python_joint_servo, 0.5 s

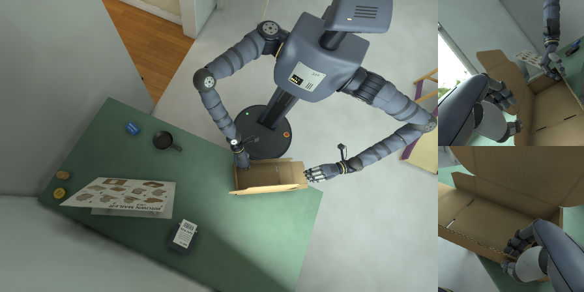R joints 90 25 -137 97 29 -7 99, 469 -19 841, -29 29 -91, 81 59 -7, 8, tips 15 35 124, 21 59 125, 4 56 125, -13 52 122, -28 54 110. L joints -40 73 -3 114 10 27 38, 388 267 926, 45 -50 -74, -50 54 -67, 26, tips 15 -26 124, 21 -68 125, 4 -67 125, -12 -68 122, -28 -70 109. Torso joints 755. Base. Camera 791 -95 1981, -27 -9 -96, -49 87 5
right.servo_j([1.570, 0.430, -2.385, 1.690, 0.515, -0.120, 1.731])
right.gripper.move(0.008)
right.move_thumb(0.015, 0.035, 0.124)
right.move_index(0.021, 0.059, 0.125)
right.move_middle(0.004, 0.056, 0.125)
right.move_ring(-0.013, 0.052, 0.122)
right.move_little(-0.028, 0.054, 0.110)
left.servo_j([-0.691, 1.267, -0.048, 1.998, 0.178, 0.468, 0.669])
left.gripper.move(0.026)
left.move_thumb(0.015, -0.026, 0.124)
left.move_index(0.021, -0.068, 0.125)
left.move_middle(0.004, -0.067, 0.125)
left.move_ring(-0.012, -0.068, 0.122)
left.move_little(-0.028, -0.070, 0.109)
torso.move(0.755)
base.move(0.000, 0.000, 0.000)

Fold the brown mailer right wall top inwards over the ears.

right.servo_j([1.523, 0.428, -2.369, 1.654, 0.500, -0.117, 1.717])
right.gripper.move(0.003)
right.move_thumb(0.015, 0.034, 0.124)
right.move_index(0.021, 0.052, 0.126)
right.move_middle(0.003, 0.053, 0.125)
right.move_ring(-0.013, 0.051, 0.122)
right.move_little(-0.028, 0.053, 0.110)
left.servo_j([-0.692, 1.267, -0.048, 1.998, 0.178, 0.468, 0.668])
left.move_index(0.021, -0.068, 0.126)
